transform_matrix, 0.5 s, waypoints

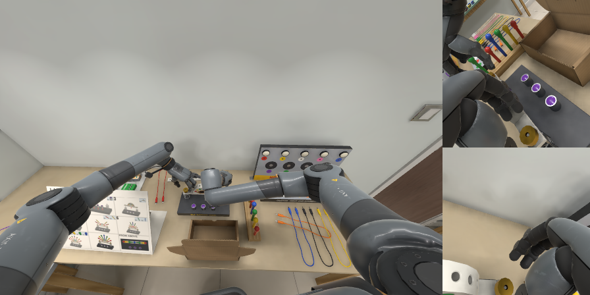R 550 -87 138, -1 0 -100, 76 -65 -1, 48, tips 17 14 124, 26 79 125, 6 79 125, -13 40 67. L 581 98 136, 0 0 -100, 39 92 0, 48, tips 16 -15 123, 26 -79 125, 6 -79 124, -13 -40 67. Base. Camera 133 -15 783, 73 -13 -67, -17 -99 0
right matrix: 0.651 0.759 -0.011 0.550 0.759 -0.651 0.002 -0.087 -0.006 -0.010 -1.000 0.138; gripper: 0.048; thumb: 0.017 0.014 0.124; index: 0.026 0.079 0.125; middle: 0.006 0.079 0.125; ring: -0.013 0.040 0.067
left matrix: -0.920 0.392 -0.003 0.581 0.392 0.920 0.003 0.098 0.004 0.001 -1.000 0.136; gripper: 0.048; thumb: 0.016 -0.015 0.123; index: 0.026 -0.079 0.125; middle: 0.006 -0.079 0.124; ring: -0.013 -0.040 0.067
base: 0.000 0.000 0.000

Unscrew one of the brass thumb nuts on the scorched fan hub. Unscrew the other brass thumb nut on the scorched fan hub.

right matrix: 0.650 0.760 -0.010 0.543 0.760 -0.650 0.002 -0.088 -0.005 -0.009 -1.000 0.113; gripper: 0.018; thumb: 0.017 0.030 0.124; index: 0.025 0.064 0.125; middle: 0.006 0.063 0.125; ring: -0.013 0.040 0.066
left matrix: -0.920 0.392 -0.004 0.580 0.392 0.920 0.002 0.097 0.004 0.001 -1.000 0.110; gripper: 0.019; thumb: 0.017 -0.030 0.124; index: 0.025 -0.064 0.125; middle: 0.006 -0.064 0.125; ring: -0.013 -0.040 0.066
